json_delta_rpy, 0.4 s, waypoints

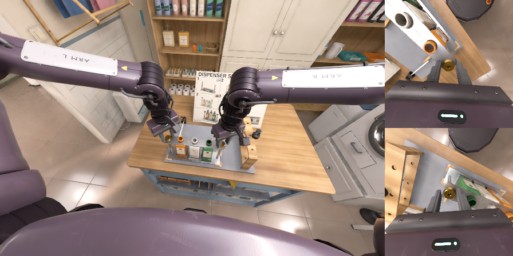R 426 -81 1048, 0 0 -100, -49 87 0, 34. L 424 155 1049, 0 -1 -100, -69 72 0, 34. Base. Camera 130 9 1512, 61 8 -79, 13 -99 0

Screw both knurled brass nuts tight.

{"right": {"position": {"x": 0.5, "y": 1.5, "z": 0.0}, "rotation": {"roll": -0.1, "pitch": -0.1, "yaw": 54.3}}, "left": {"position": {"x": 0.9, "y": 0.7, "z": -0.8}, "rotation": {"roll": 0.1, "pitch": 0.2, "yaw": 54.2}}}
